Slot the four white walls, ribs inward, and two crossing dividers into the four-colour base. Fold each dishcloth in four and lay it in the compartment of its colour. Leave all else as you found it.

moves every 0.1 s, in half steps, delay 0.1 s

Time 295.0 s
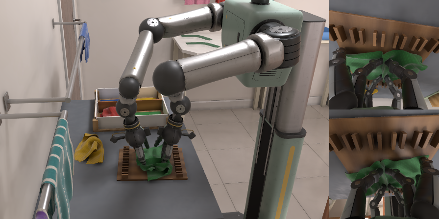C526 R485695533525597504488499599002t500489645i523584643m500508646r477584642e490582588 L503694535476597496513500401000t500511645i523411640m500492647r477410640e507588476

R501504504r500495502 Li500504502r500501500
R501502504 L502500501
R501496504 L502494501i500503501r500499500
R501490504500500500500 L502488501i500503501
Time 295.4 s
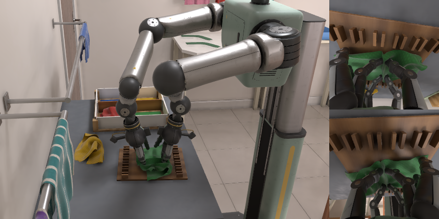C526 R485695533525597504488499599001t500489645i523583643m500508646r477579645e490582588 L503694535476597496513500401000t500510645i523417643m500492647r477415642e507588476

R501482504i500497501 L502482501502500500500t500490496i500503501m500513495
R503472503502500500500t500508497i500498501m500491497 L504474501t500493498m500509497r500499499
R502466501t500506498i500501499m500494498r500503499 L504468501502502501500t500494498i500497499m500507498
R500462502502500500500i500505497r500506497 L502464501502502501500i500494497m500508497r500499499
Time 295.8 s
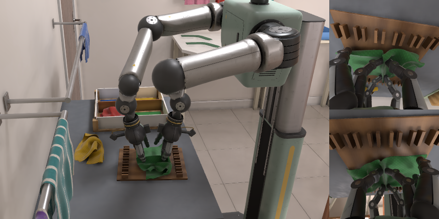C526 R484692533526597505488498599001t500489645i523579645m500508646r477578645e489580588 L503690535476597497513501401001t500511646i523421644m500492647r477412640e507586474

R501460504i500506497r500507496 L500458502502500501500i500494497r500499499
R501456504502500500500i500506497m500494498r500506497 L503456503502500500500i500495497m500508497
R503454505i500504498r500505498 L503456505504500499500r500501500
R502454508502500501500i500503498 L501456506e497456495
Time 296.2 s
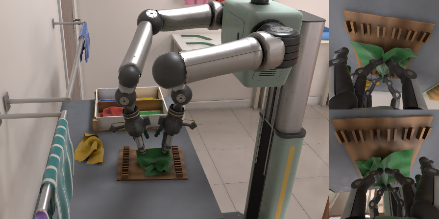C526 R484684534526596506488497599001t500489646i523584642m500508646r477584642e489574590 L503683535475597500512503401001t500511646i523415642m500492647r477412640e507580472

R502454508r500501499 L501456506e492442510
R502454508502500500500 L502454508500500500500r500499500e496444511
R504456509r500501499 L502454508502500500500e500458502
R504456509502498500500r500501500 L502456510e503466495
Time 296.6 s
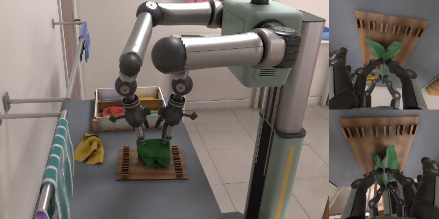C526 R484673535525597507488495599001t500489646i523587640m500508646r477587640e488567592 L503672537475597502512505401001t500511646i523413640m500492647r477412640e506569473

R501456512 L501458512e501460504
R504462518502500500500 L504462518502500500500e501450520
R502460524502500500500 L502460526r500500499e500448527
R504464532r500501499 L501464531
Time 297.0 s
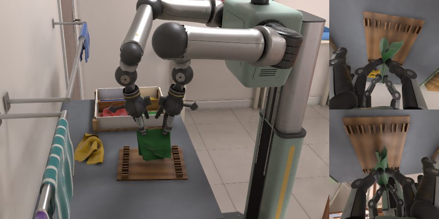C526 R484664537525596509488494599001t500489646i523588640m500508646r477588640e488561595 L503662539476597503512506401001t500511646i523413640m500492647r477412640e507560475

R502468534502498500500 L502470534500498500500
R503474536 L501474539502498501500r500499500
R503478538r500499500e502466526 L501478539502498501500
R501482541502498501500r500499500e504464524 L501482541
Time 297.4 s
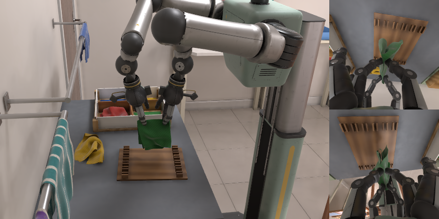C526 R484657544525596510487493599001t500489646i523588640m500508646r477589639e487555602 L503656547475597504513507401001t500511646i523413640m500492647r477411639e506553481

R502484543e502476526 L504484542e496482542
R504488544502500500500 L502488545502498500500e501470547
R502488545 L501490547e503470547
R502490543502498500500 L503490547
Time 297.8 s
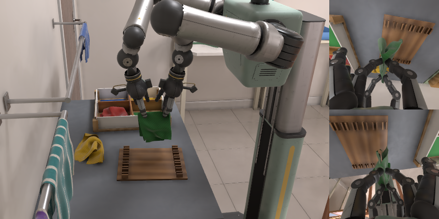C526 R484654552524596511486492599001t500489646i523588640m500508646r477588640e487549609 L503653554475597504514508401001t500511646i523413640m500492647r477411640e505549491

R502492543 L502490545502498501500
R502490543502498500500 L501492541
R502490543 L503492540
R503492540502498500500 L504490542500498500500
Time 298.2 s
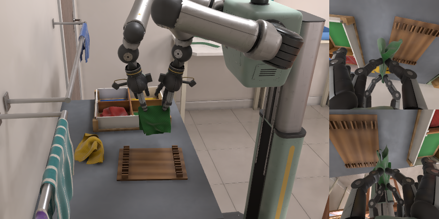C526 R484652563525596513485491598001t500489646i523588640m500508646r477588639e487547617 L503651566475597505515509402001t500511646i523413640m500492647r477411640e505547501

R504492542 L502490545
R503490540 L501492541502498501500
R502492534500498502500 L502492534
R503494528 L503494528
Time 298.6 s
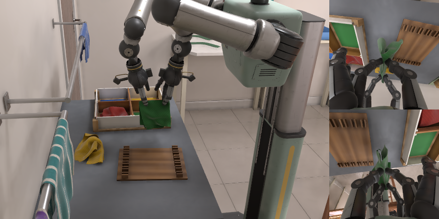C526 R484651572525596514484490598001t500489646i523588640m500508646r477588639e488545625 L503649574475597505516509402001t500511646i523413640m500492647r477411640e505547509

R503494522502498500500 L503494522
R502494516 L502496518
R503496512 L503496512
L501496506
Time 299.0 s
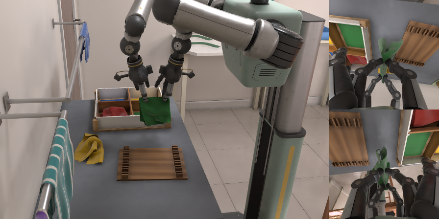C526 R484649578524596514483490598001t500490646i523588640m500508646r477588639e489544629 L503648581475597505517510402001t500511646i523413640m500492647r477411640e505547514

R502498501 L502498501
hold
hold
hold
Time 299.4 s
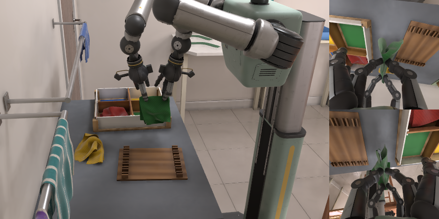C526 R484649579524596515483490598001t500490646i523588640m500508646r477588639e489544630 L503648582475597506517510402001t500511646i523413640m500492647r477411640e505547515

hold
hold
R503498495 L503498497
hold
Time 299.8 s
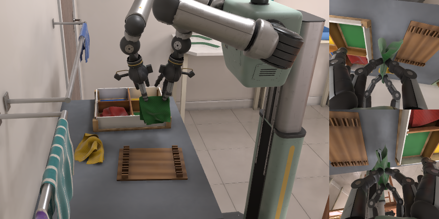C526 R484649579524596515483489598001t500490646i523588640m500508646r477588639e489544630 L503648582475597506517510402001t500511646i523413640m500492647r477411640e505547515

hold
hold
hold
B500496500
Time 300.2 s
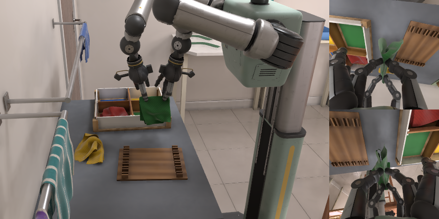C526 R484649579524596515483489598001t500490646i523588640m500508646r477588639e489544630 L503648582475597506517510402001t500511646i523413640m500492647r477411640e505547515

B500486500
B500473501
B500462501
B500453500
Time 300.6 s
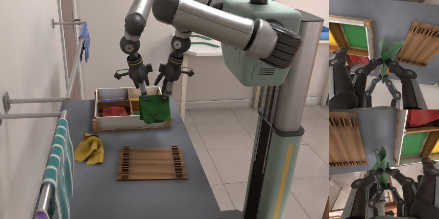C526 R484649581524596515483489598001t500490646i523588640m500508646r477588639e488544636 L503647584474596506517511402001t500511646i523413640m500492647r477411640e505547520

B500445500
B500442501
B500442501
B500446501
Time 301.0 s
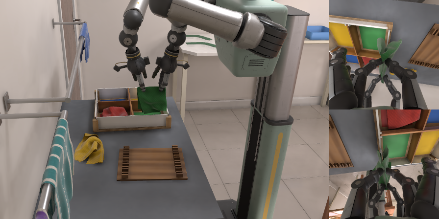C526 R480649607524596515482489598001t500490646i523588640m500508646r477588639e484544658 L499648610475597506517510402001t500511646i523413640m500492647r477411640e501547543

B501450501
B501458501
B500468500
B500481500
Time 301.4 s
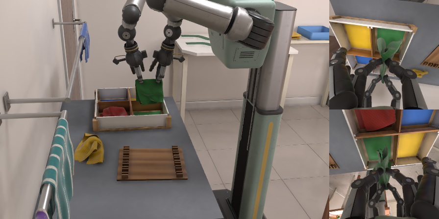C526 R476649627524596514482490598001t500490646i523588640m500508646r477588639e480544679 L495648630475597505517510402001t500511646i523413640m500492647r477411640e498547564

hold
hold
hold
hold
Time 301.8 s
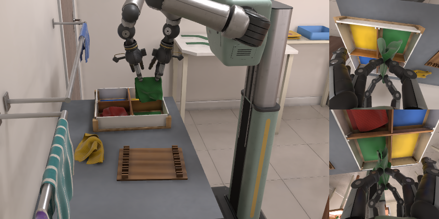C526 R475649634524596514482490598001t500490646i523588640m500508646r477588639e480544684 L494648637475597505517510402001t500511646i523413640m500492647r477411640e497547568

L501500506
hold
hold
hold
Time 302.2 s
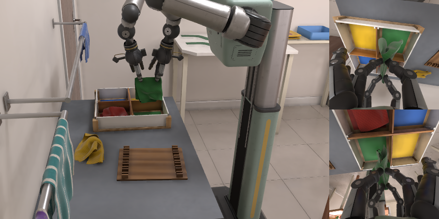C526 R475649633524596515482489598001t500490646i523588640m500508646r477588639e480544684 L494648636475597505517510402001t500511646i523413640m500492647r477411640e497547569

hold
hold
hold
hold
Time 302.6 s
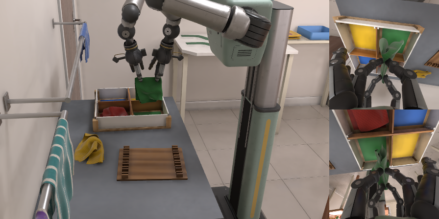C526 R475649633524596515482489598001t500490646i523588640m500508646r477588639e480544684 L494648636475597506517510402001t500511646i523413640m500492647r477411640e497547569

hold
hold
hold
hold
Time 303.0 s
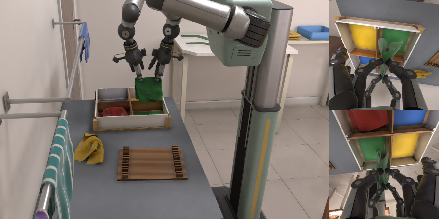C526 R475649633524596515482490598001t500490646i523588640m500508646r477588639e480544684 L494648636475597505517510402001t500511646i523413640m500492647r477411640e497547569

hold
hold
hold
hold
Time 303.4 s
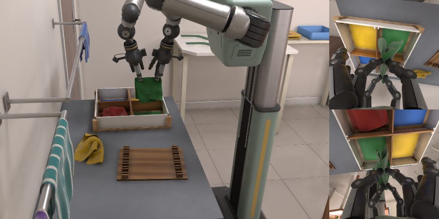C526 R475649633524596515482489598001t500490646i523588640m500508646r477588639e480544684 L494648636475597505517510402001t500511646i523413640m500492647r477411640e497547569

hold
hold
hold
hold
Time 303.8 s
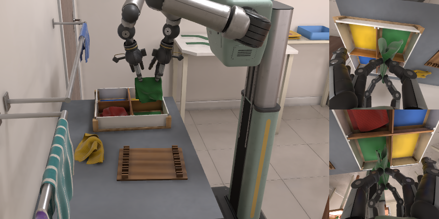C526 R475649633524596515482489598001t500490646i523588640m500508646r477588639e480544684 L494648636475597505517510402001t500511646i523413640m500492647r477411640e497547569

hold
hold
hold
hold
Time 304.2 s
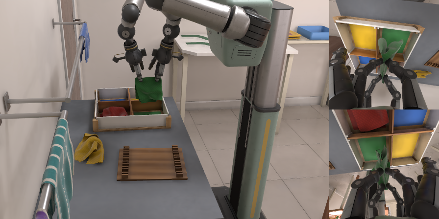C526 R475649633524596515482489598001t500490646i523588640m500508646r477588639e480544684 L494648636475597505517510402001t500511646i523413640m500492647r477411640e497547569

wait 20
R503498503 L503498503
R502500508502500501500 L502500508502500500500
R501500512 L501500512504500501500
R500500516504500501500 L499500515
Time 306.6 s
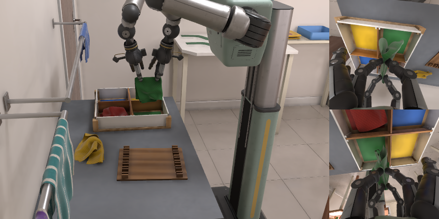C526 R475649634524596515482489598001t500490646i523588640m500508646r477588639e480544685 L494648637475597506517511402001t500511646i523413640m500492647r477411640e497548569

R499500521506500501500 L499500521504500501500
R498500525506500501500 L498500525506500501500
R498500525504500501500 L498502527506500501500
R500502525504500501500 L500502527507500503500
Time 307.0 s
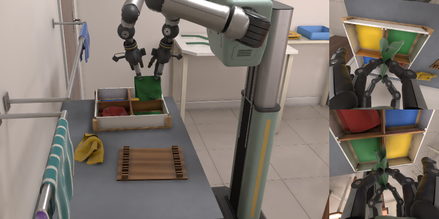C526 R474649639523595519482485597001t500490646i523588640m500509646r477588639e480543686 L493648642474596509517514403001t500511646i523413640m500492647r477411640e497549571

R500502527507500503500 L500500525507500503500
R498500527507500503500 L498500525506500501500
R498500525506500501500 L498500525506500501500
R500502525506500501500 L498502525507500503500
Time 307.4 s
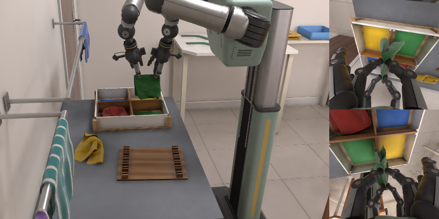C526 R473650645522595522482481597001t500490645i523588640m500509646r477588639e481543688 L492649648473595513517519403001t500511646i523413640m500492647r477411640e497551574

R500502525506500501500 L498502527507500503500
R498500525507500503500 L500500525506500501500
R498500525507500503500 L500500525506500501500
R500502525506500501500 L500502525507500503500e503502514
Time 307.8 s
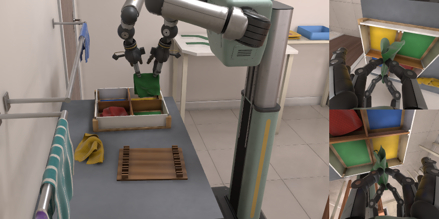C526 R472651651522594527483477596001t500490645i523588640m500509646r477588639e481543689 L491649654472594518517523404001t500511646i523413640m500492647r477411640e497553576

R500506525506500501500 L500506525507500503500e500508510
R499510523507500503500 L499510523506500501500e497516505
R498516519 L498516519506500501500e497520505
R499520515504500501500 L499520513506500501500e499516506
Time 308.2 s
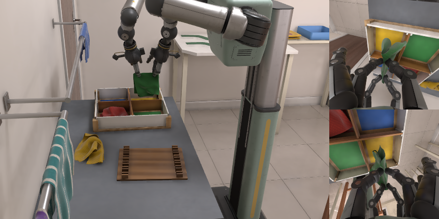C526 R472653658520593532483472594001t500490645i523588640m500509646r477588639e481543690 L490651661472593523517528406001t500511646i523413640m500492647r477411640e497555579

R502522508506500501500 L502524508504500501500e498516500
R502526501 L503526503504500501500e495522497
R501526498504500501500 L504526499504500501500
R503526497 L503526495
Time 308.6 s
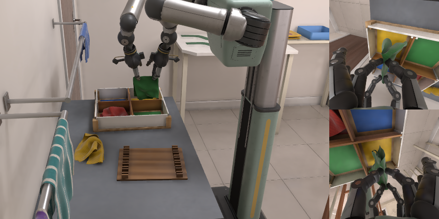C526 R471658659520592534483469593001t500490645i523588640m500509646r477588639e479546689 L490657663471592526517531407001t500511646i523413640m500492647r477411640e496559580

R503526495502500501500 L503526495502500501500
R503526495 L503526493504500501500
R504524491502500501500 L504524491
R505522485 L505522486
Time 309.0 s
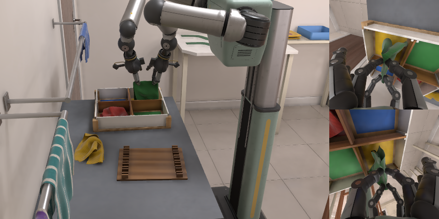C526 R471665659520591536483467593001t500490645i523588640m500509646r477588639e478551686 L490663662471592528517533407001t500511646i523413640m500492647r477411640e496563579

R506520480502500501500 L506518480502500501500
R505516476 L507516476504500501500
R506512474502500501500 L506512474
R506510472 L506510472
